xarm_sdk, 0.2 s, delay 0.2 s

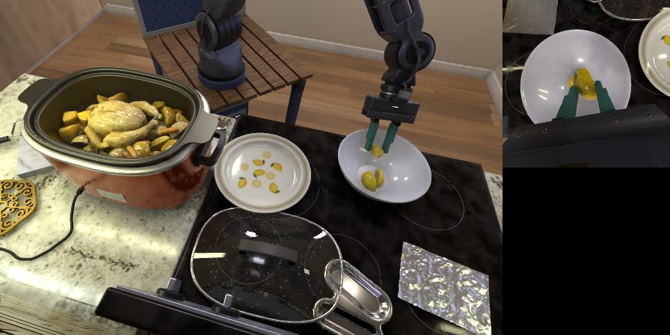R 825 26 111, 39 -34 -86, -60 -80 4, 32. Camera 1030 -493 629, -48 32 -82, 51 86 4
arm.set_servo_cartesian([825.0, 25.6, 110.7, 177.4, -31.1, -35.7])
arm.set_gripper_position(250)

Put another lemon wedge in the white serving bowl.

arm.set_servo_cartesian([832.3, 17.1, 55.7, 177.4, -31.1, -35.8])
arm.set_gripper_position(229)
